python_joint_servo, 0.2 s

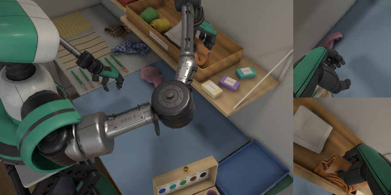R joints 111 28 -86 77 81 -87 49, 571 -94 465, -14 -1 -99, 99 -1 -14, 6, tips 12 39 123, 20 60 125, 4 62 124, -12 57 122, -28 59 110. L joints 85 73 -121 129 23 -44 74, 377 208 106, -1 -1 -100, -97 24 1, 40, tips 15 -19 124, 21 -75 125, 4 -75 125, -12 -75 121, -28 -78 109. Torso joints 348. Base. Camera -26 -653 1092, 38 55 -75, 83 -56 1
right.servo_j([1.930, 0.494, -1.509, 1.348, 1.414, -1.522, 0.853])
right.gripper.move(0.006)
right.move_thumb(0.012, 0.039, 0.123)
right.move_index(0.020, 0.060, 0.125)
right.move_middle(0.004, 0.062, 0.124)
right.move_ring(-0.012, 0.057, 0.122)
right.move_little(-0.028, 0.059, 0.110)
left.servo_j([1.479, 1.273, -2.106, 2.246, 0.398, -0.771, 1.294])
left.gripper.move(0.040)
left.move_thumb(0.015, -0.019, 0.124)
left.move_index(0.021, -0.075, 0.125)
left.move_middle(0.004, -0.075, 0.125)
left.move_ring(-0.012, -0.075, 0.121)
left.move_little(-0.028, -0.078, 0.109)
torso.move(0.348)
base.move(0.000, 0.000, 0.000)

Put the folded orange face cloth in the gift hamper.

right.servo_j([1.913, 0.423, -1.510, 1.204, 1.417, -1.516, 0.779])
right.gripper.move(0.000)
right.move_thumb(0.017, 0.058, 0.116)
right.move_index(0.020, 0.049, 0.121)
right.move_middle(0.004, 0.058, 0.123)
right.move_ring(-0.012, 0.056, 0.121)
right.move_little(-0.028, 0.060, 0.110)
left.servo_j([1.479, 1.273, -2.107, 2.245, 0.398, -0.769, 1.293])
left.move_thumb(0.015, -0.018, 0.124)
left.move_index(0.021, -0.074, 0.125)
